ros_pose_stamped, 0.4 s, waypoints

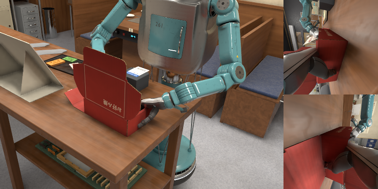R 529 -93 20, 71 0 -71, -5 100 -6, 0, tips 18 38 124, 21 50 125, 4 49 124. L 548 142 28, 66 -16 -74, 9 99 -13, 8, tips 15 -38 124, 21 -61 124, 5 -62 124. Base. Camera 1260 601 630, -74 -47 -48, -56 82 6
right_pose: {position: {x: 0.5294, y: -0.0926, z: 0.0205}, orientation: {x: -0.035, y: 0.923, z: -0.016, w: 0.382}}
right_gripper: {position: 0.0000}
right_thumb: {thumb_x: 0.0184, thumb_y: 0.0377, thumb_z: 0.1240}
right_index: {index_x: 0.0214, index_y: 0.0496, index_z: 0.1250}
right_middle: {middle_x: 0.0041, middle_y: 0.0487, middle_z: 0.1244}
left_pose: {position: {x: 0.5479, y: 0.1417, z: 0.0282}, orientation: {x: 0.022, y: 0.932, z: -0.076, w: 0.354}}
left_gripper: {position: 0.0084}
left_thumb: {thumb_x: 0.0147, thumb_y: -0.0380, thumb_z: 0.1240}
left_index: {index_x: 0.0206, index_y: -0.0611, index_z: 0.1236}
left_middle: {middle_x: 0.0047, middle_y: -0.0616, middle_z: 0.1241}
base: {forward: 0.0000, left: 0.0000, turn_left: 0.000}

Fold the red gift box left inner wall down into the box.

right_pose: {position: {x: 0.5298, y: -0.0938, z: 0.0124}, orientation: {x: -0.038, y: 0.925, z: -0.018, w: 0.378}}
right_gripper: {position: 0.0003}
right_thumb: {thumb_x: 0.0240, thumb_y: 0.0697, thumb_z: 0.1080}
right_index: {index_x: 0.0182, index_y: 0.0278, index_z: 0.1131}
right_middle: {middle_x: 0.0044, middle_y: 0.0452, middle_z: 0.1224}
left_pose: {position: {x: 0.5477, y: 0.1429, z: 0.0073}, orientation: {x: 0.014, y: 0.933, z: -0.034, w: 0.357}}
left_gripper: {position: 0.0000}
left_thumb: {thumb_x: 0.0167, thumb_y: -0.0560, thumb_z: 0.1170}
left_index: {index_x: 0.0201, index_y: -0.0584, index_z: 0.1226}
left_middle: {middle_x: 0.0047, middle_y: -0.0590, middle_z: 0.1232}
base: {forward: 0.0001, left: 0.0001, turn_left: 0.000}
